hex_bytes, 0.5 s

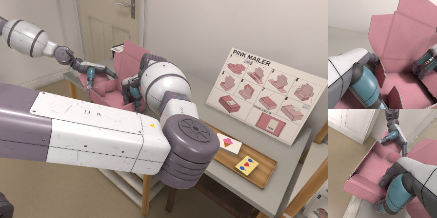R -91 592 807, 4 100 -3, -65 5 76, 42, tips 21 24 154, 30 85 154, 6 88 155. L -238 608 945, 50 64 -58, -76 0 -65, 119, tips 20 22 147, 30 -137 149, 6 -138 149. Base. Camera 641, 5 60 80, 100 -9 0

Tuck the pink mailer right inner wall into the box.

8058007FF800800800C5D8008008008007F28008008008008008008008008008000007FD7AA80B8008308008008157FA800800800
